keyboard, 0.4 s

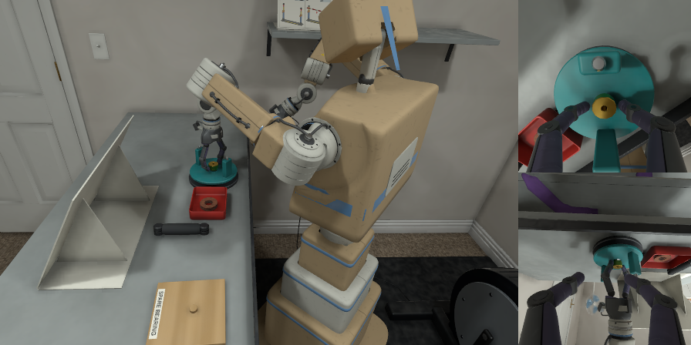R 6 506 1022, -71 71 -3, 4 0 -100, 60, tips 0 -38 146, 0 38 147. L -139 594 970, 0 100 0, 59 0 81, 42, tips 0 29 146, 0 -30 147. Base. Camera 653, 2 54 84, 100 -4 0

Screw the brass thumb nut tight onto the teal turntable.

L> a1 q50 thumb 0 1 0
